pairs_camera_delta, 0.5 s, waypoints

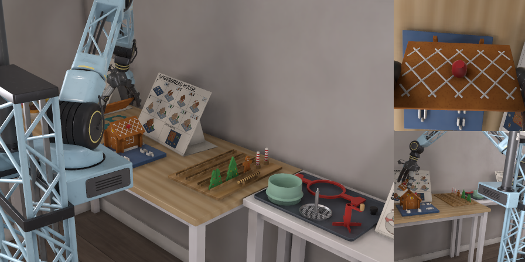R -346 -115 2302, -19 83 53, 71 -26 65, 134, tips 0 -80 176, 30 94 176, 0 77 179, -30 96 176. Camera 908, 1 -94 -35

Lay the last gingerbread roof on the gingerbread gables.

position x=-4 y=+52 z=+21 rotation rx=+0.2 ry=+0.4 rz=+0.3 grip=-15 thumb thumb_x=+0 thumb_y=+15 thumb_z=+4 index index_x=+0 index_y=+0 index_z=+0 middle middle_x=+0 middle_y=-26 middle_z=+3 ring ring_x=+0 ring_y=+0 ring_z=+0
